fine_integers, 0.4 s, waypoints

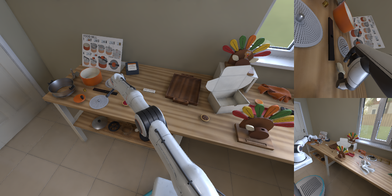R 758 602 833, 39 -22 -89, 60 79 7, 30, tips 23 30 156, 23 102 158, 9 62 105, -14 57 94, -31 55 85. Base. Camera 19 182 1599, 66 19 -72, 28 -96 0
75838,60242,83301,8769,25314,-1169,3039,2287,3044,15647,2283,10249,15792,910,6178,10530,-1378,5705,9381,-3051,5532,8470,0,0,0

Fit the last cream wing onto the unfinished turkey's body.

75892,60267,81807,8763,25294,-1110,3033,2285,3051,15646,2331,10256,15841,870,6180,10491,-1373,5703,9359,-3012,5600,8420,-10,-2,1
